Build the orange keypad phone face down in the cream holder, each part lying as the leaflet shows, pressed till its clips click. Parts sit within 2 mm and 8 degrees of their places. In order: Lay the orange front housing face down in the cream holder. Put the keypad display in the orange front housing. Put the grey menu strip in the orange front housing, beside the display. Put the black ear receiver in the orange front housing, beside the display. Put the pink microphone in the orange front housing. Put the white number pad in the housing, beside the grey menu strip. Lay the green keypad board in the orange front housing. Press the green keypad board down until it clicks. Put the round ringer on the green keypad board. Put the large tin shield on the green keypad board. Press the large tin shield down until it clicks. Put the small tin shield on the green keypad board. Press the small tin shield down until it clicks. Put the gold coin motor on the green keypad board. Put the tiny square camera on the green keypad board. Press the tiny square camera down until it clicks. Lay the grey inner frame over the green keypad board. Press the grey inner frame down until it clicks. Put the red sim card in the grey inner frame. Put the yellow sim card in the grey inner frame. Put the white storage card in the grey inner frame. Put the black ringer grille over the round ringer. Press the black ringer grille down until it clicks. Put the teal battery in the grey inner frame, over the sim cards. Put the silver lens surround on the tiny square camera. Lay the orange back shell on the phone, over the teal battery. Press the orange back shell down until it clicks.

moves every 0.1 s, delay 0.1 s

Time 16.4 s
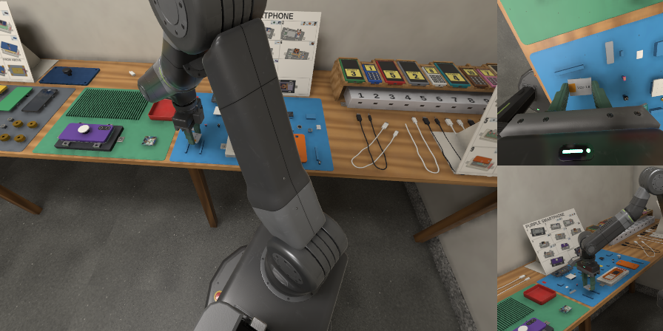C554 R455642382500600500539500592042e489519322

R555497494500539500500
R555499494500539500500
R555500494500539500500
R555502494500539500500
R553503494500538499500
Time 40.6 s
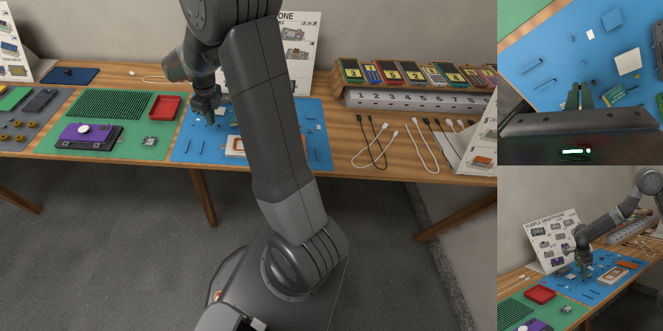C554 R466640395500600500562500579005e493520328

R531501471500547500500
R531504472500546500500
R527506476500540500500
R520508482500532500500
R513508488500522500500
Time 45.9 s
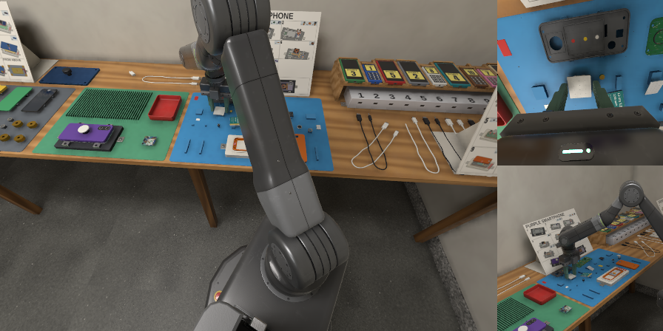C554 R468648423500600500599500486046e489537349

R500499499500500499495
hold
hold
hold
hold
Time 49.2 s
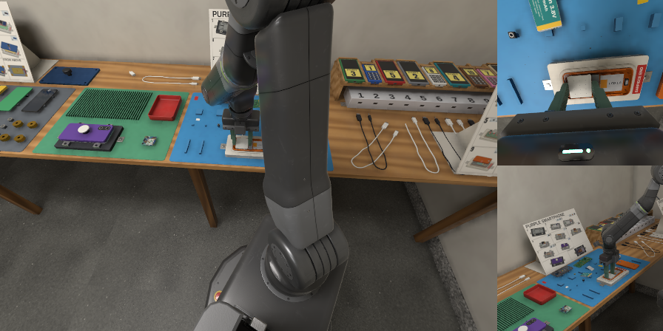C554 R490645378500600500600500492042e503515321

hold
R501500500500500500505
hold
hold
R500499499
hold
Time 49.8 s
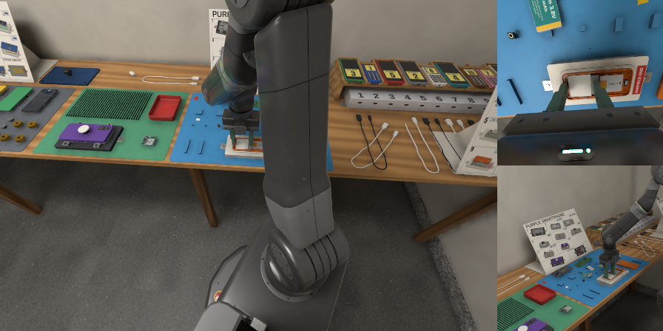C554 R490645378500600500600500492047e503515321

hold
hold
hold
R501499499
hold
hold
R501499499500500500475
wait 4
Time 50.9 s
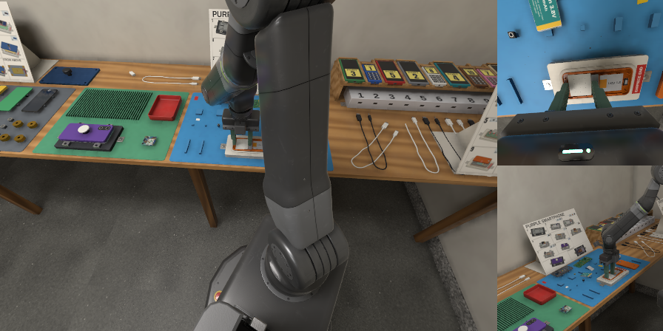C554 R490645378500600500600500492022e503515321

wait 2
R501500500
R501501500
R501502499
hold
R500500499
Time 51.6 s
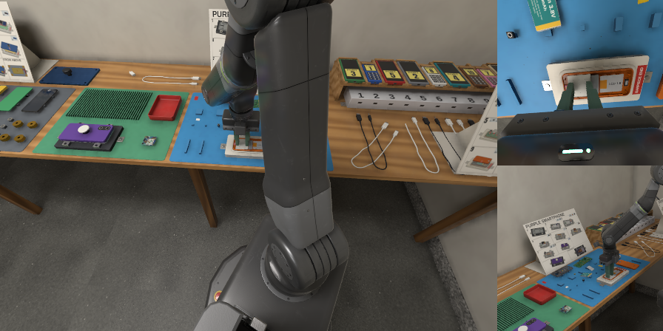C554 R490646378500600500600500492022e503515321

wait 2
R500500499
hold
R500499499
R500497499
R501496500
hold
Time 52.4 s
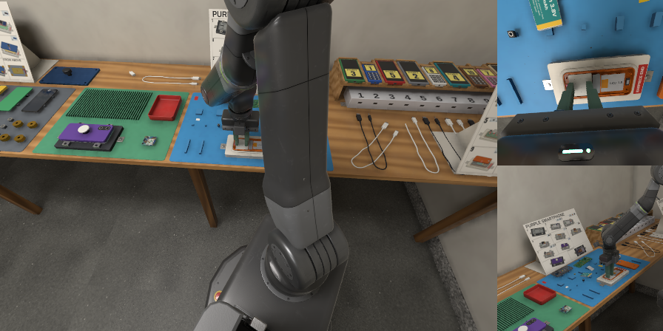C554 R490645378500600500600500492022e503515321

R502499500500500500525
hold
hold
hold
hold
hold
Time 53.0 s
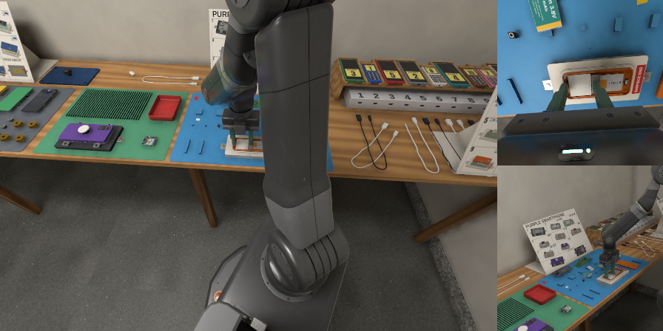C554 R490645378500600500600500492047e503515321

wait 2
R500494499
R501488501500502500500
R505485510500510500500
R510486523500519499511
R514489537500529498500
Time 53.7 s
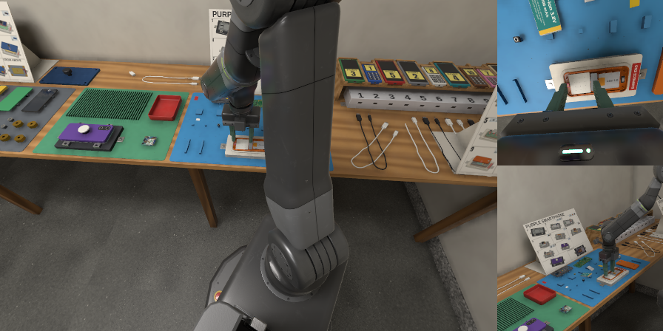C554 R491640381500600500598500482047e505514320

R517491546501535497500
R520494550501538497500
R520497551502539497500
R520500551502538497500
R519502550502538497500
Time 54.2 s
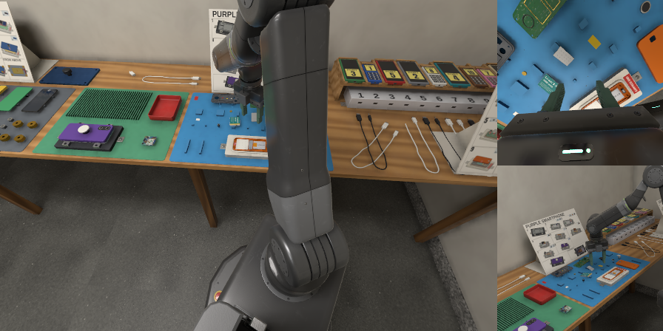C554 R501637406505600499566496425058e506522337

R519505550503538497500
R519508548504537497500
R516511540503532497500
R512512531503525497500
R507510520503518498500
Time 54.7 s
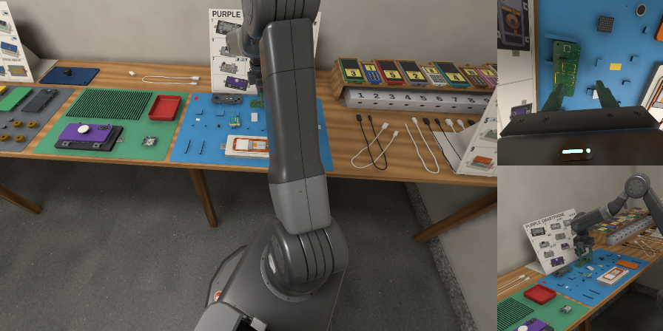C554 R510642431510599498507497400058e507535354

R505508511502512499500
R503505505
hold
R500499500501500500500
R500499499
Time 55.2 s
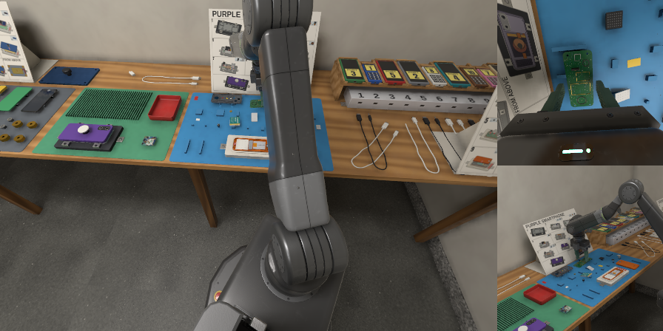C554 R512645436511599498492499400058e507538358

hold
hold
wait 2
R500501499
R500503499501500501500
R501507498
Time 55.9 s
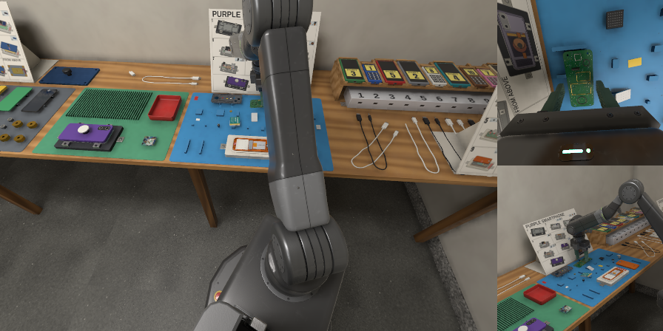C554 R512646436511599499492500400058e507538358

R502510498
R501508499
hold
hold
R501499499500500500492
hold
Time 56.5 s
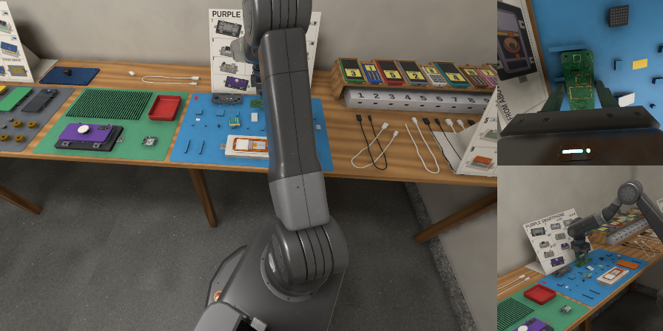C554 R512649436510599499492500400058e507539359

hold
hold
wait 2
R500493499
R500486497
R497483487
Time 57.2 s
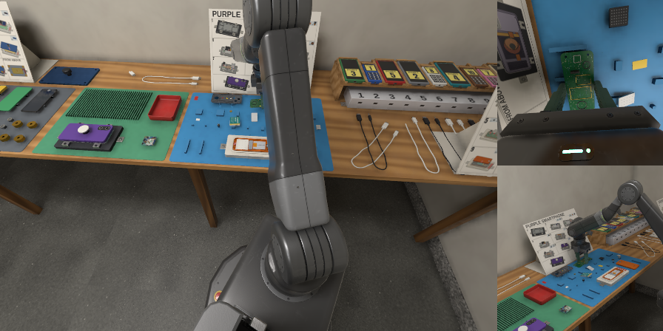C554 R512647435510599499492500400052e507538358

R494485475501500501500
R491487462501500502500
R490490453500500503500
R489493449500500503500
R488495448500500503500
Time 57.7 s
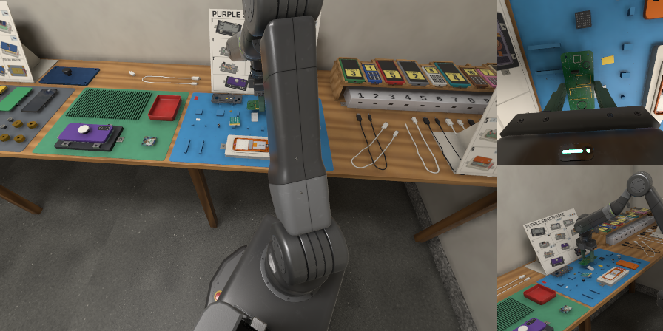C554 R508641418507600500492501400052e507525342

R488497448500500503500
R488499448499500503500
R489501449499500503500
R489502450500500503500
R490504457
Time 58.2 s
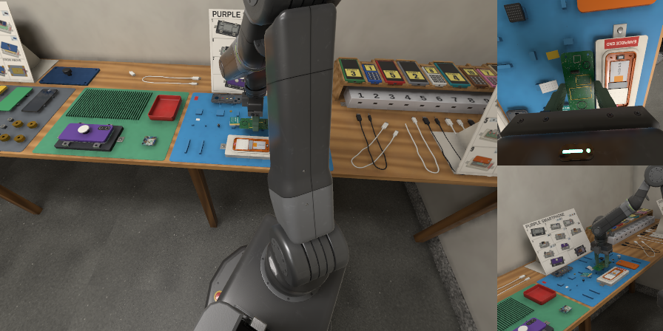C554 R502641391502600500492500400052e507516325

R493505466500500502500
R495506477
R497505485
R498503492
R500501496
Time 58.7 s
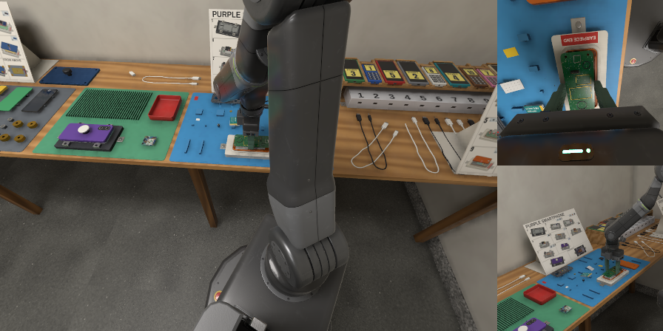C554 R498644377500600500492500400052e507513319

hold
hold
R501501500
R501503500499501501500
R500503500
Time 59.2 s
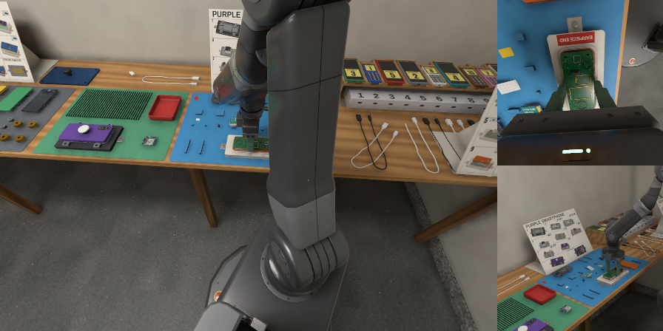C554 R498645377500600500491500400052e507514320

R500502500
hold
R501500499
hold
hold
R501499499500500500505
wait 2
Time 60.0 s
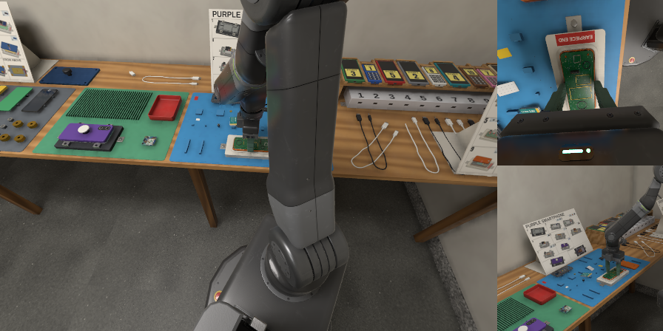C554 R498645377499600499491499400052e507514320

hold
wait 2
R500498500
R499497500
R494497500501500500500
R490499500
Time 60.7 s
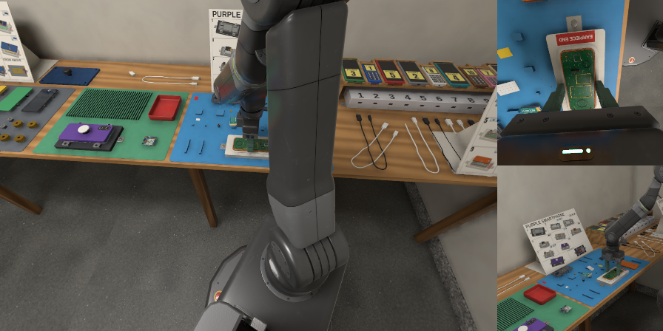C554 R497645377499600499491499400057e506514320

R492500499
hold
R501499499
R501499500500500500460
hold
hold
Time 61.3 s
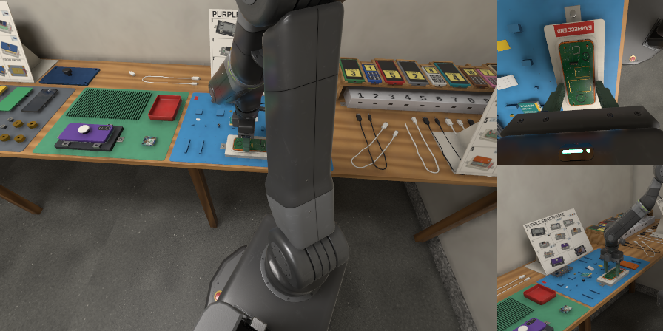C554 R495644378500600500491500400057e505514320

hold
hold
hold
R501500499
R501502499
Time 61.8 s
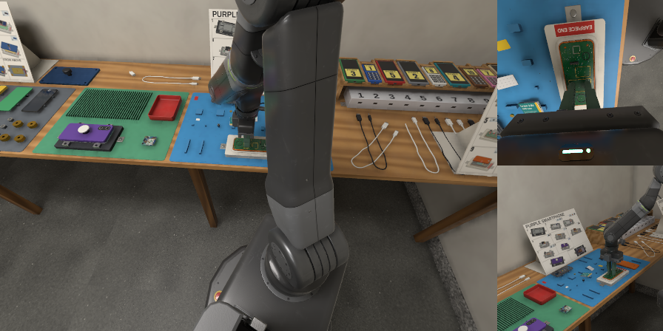C554 R495644377500600500491500400017e505514320

R501504499
R501505499
R501506499
R501508499
R501509499
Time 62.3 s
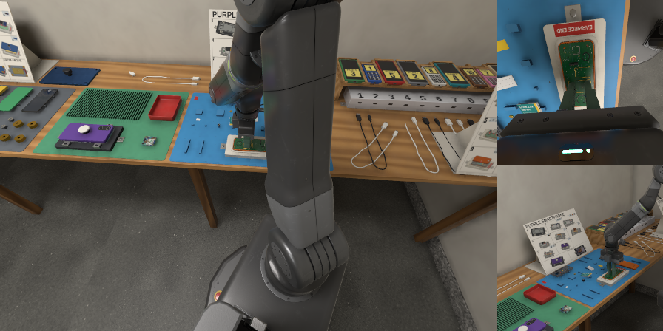C554 R495646378500600500491500400017e505514321

hold
hold
R501502499
R502496500
R510491504500504500500
R521487510500508500506
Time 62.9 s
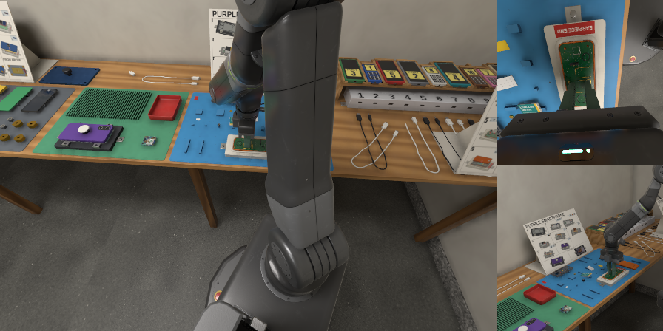C554 R497644378500600500489500401017e506514320

R532488516500512500500
R540490520501514500500
R544494522500515500500
R544496523500515499500
R544500522500516499500
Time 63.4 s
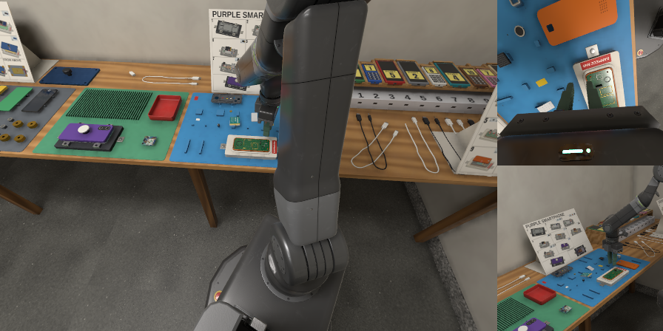C554 R517640389500600500464500407023e515514324

R544503522501516499500
R544507522501516500500
R542509521500515500500
R535511517500513499500
R526512513500510499500
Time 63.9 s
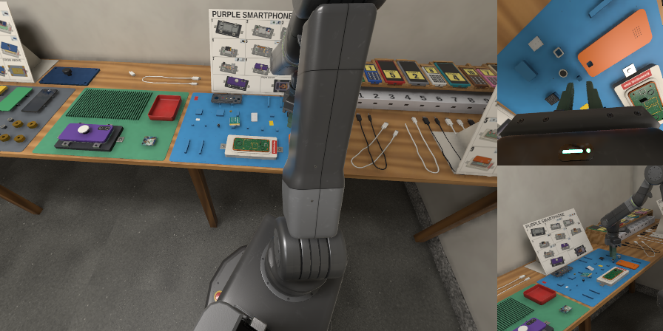C554 R539644400500600500440500420023e523520336

R517511508501507499500
R510509504501504500500
R504505501500502500500
R502503500
hold
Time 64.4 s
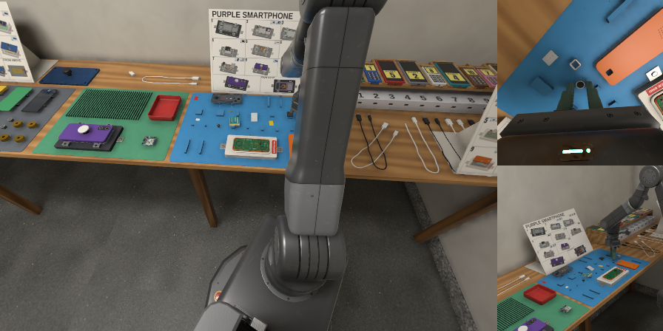C554 R544648402500600500434500425023e526523341

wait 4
R499499499
hold
hold
hold
R500503499
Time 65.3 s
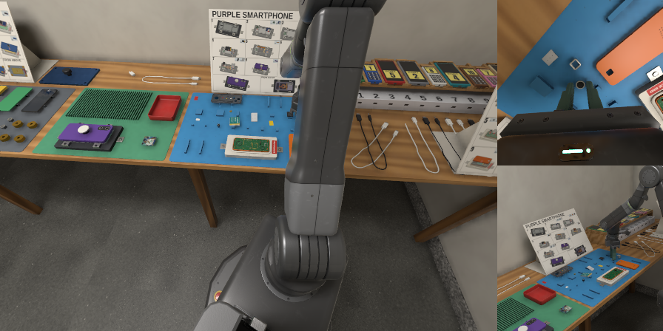C554 R544648403500600500434500425023e525523341

R500506498
R500505498
hold
R500500499
R500500499500500500494
hold
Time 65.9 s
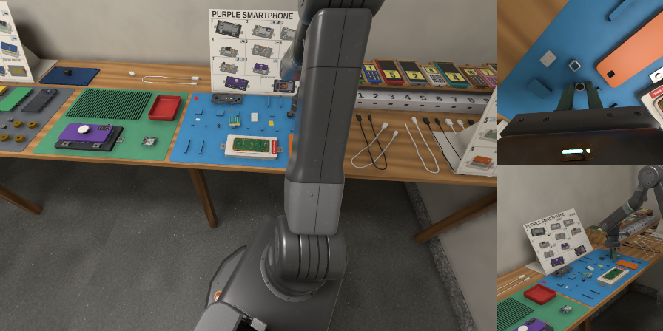C554 R544650402500600500434500425023e525524342

R500499499
hold
hold
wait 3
R500492499
R498486498
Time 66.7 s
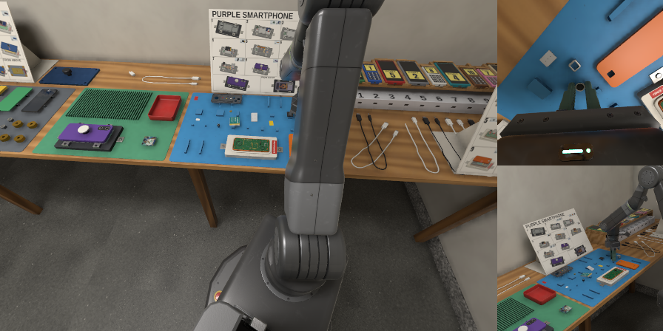C554 R544650402500600500434500425018e525523341

R490483494501496500500
R479484489500492500500
R466485484500488500500
R456488480500486500500
R452491477500485500500
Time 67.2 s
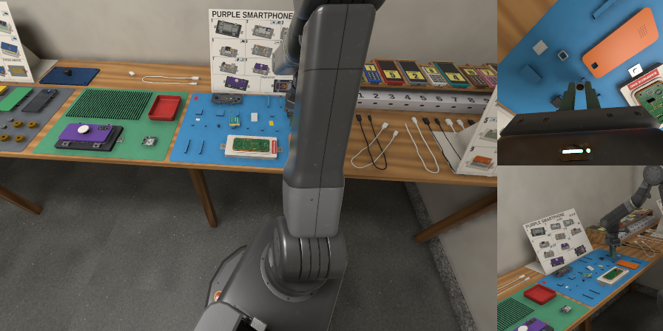C554 R532642398500600500445500417018e519517331

R452494477500484500500
R451496478500484501500
R451499478500485501500
R451501478500485501500
R453503478500485500500
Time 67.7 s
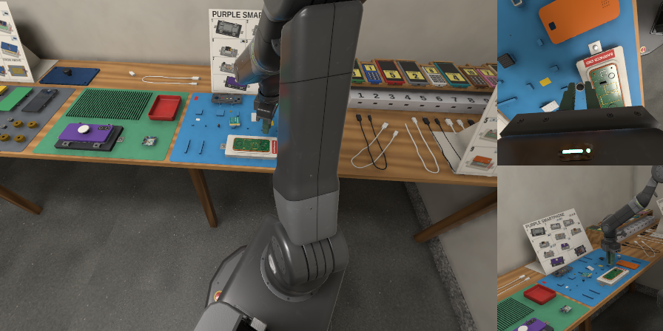C554 R506640386500600501470501404018e509514322

R460504481500487500500
R469506485499489501500
R479506490499492501500
R487505494500495501500
R493503496
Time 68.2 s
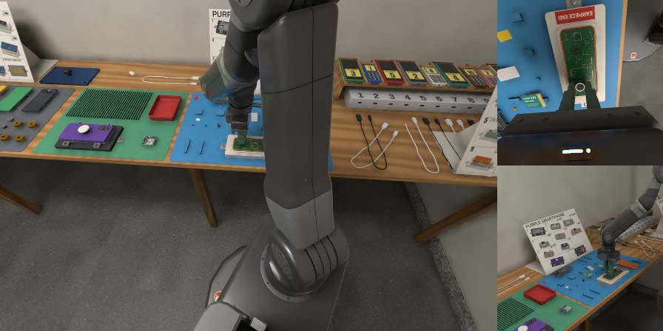C554 R489643378501600500490500400018e503514319

R497502498
hold
hold
hold
hold
hold
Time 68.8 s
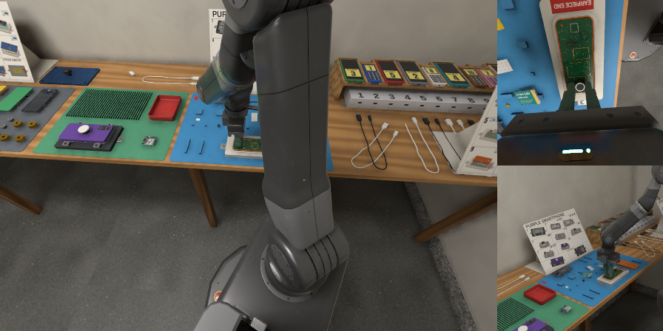C554 R487644378500600500491500400018e502514320

hold
R502500500
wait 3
R501501499
R501503499
R501503499
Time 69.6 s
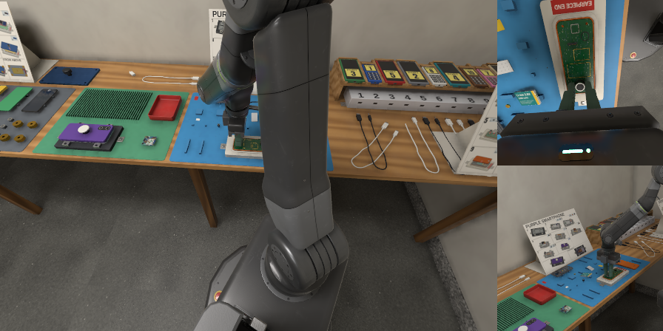C554 R488644378500600500491500400018e502515320

hold
hold
hold
R500499499500500500503
hold
hold
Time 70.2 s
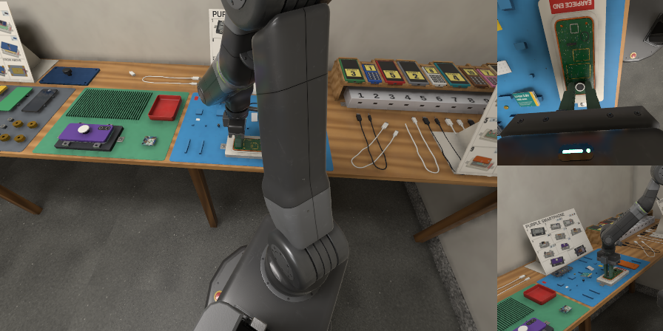C554 R488645378500600500491500400021e502515320

hold
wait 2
R501494500
R502488501500498500500
R504486506502490500500
R506487514504480499508
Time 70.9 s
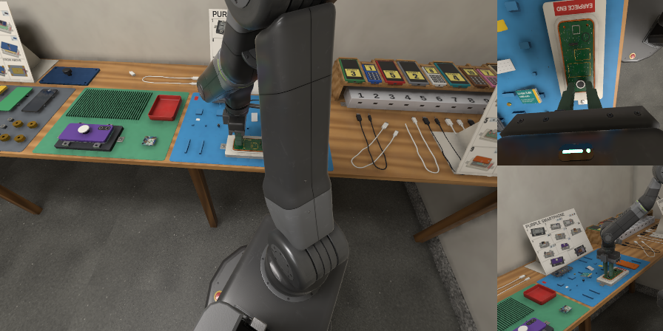C554 R488641379500600501498501400021e504514318

R509489523506470498500
R512491530508463497500
R514495533508460495500
R513498534508460494500
R513502533508460493500
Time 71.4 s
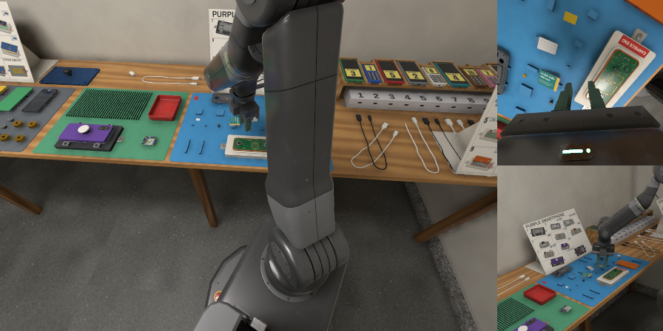C554 R494637395502599514559511420029e506515322

R514504533508460492500
R514508532508460490500
R512512530508462490500
R509514524507467491500
R507513516505474492500
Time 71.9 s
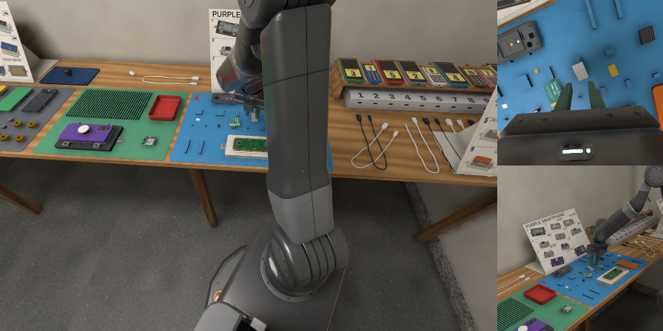C554 R500643411502596529598504479029e506519331

R505511509504482493500
R503508505503489495500
R501505501501494498500
R501502500
hold
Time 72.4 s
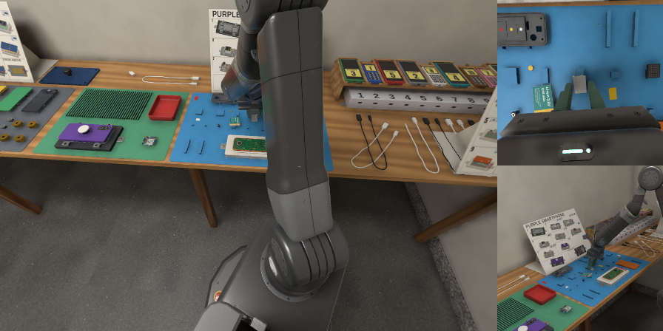C554 R502647414503595533600497499029e505521335

hold
hold
R500502500
R500505501
R500505501
R501502500501500501500
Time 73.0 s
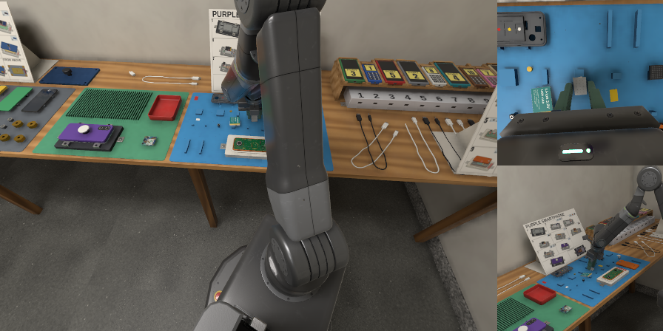C554 R502649415503594533600497499029e504522337

hold
R501499499500500500500
R500499499
R500499499500500500495
hold
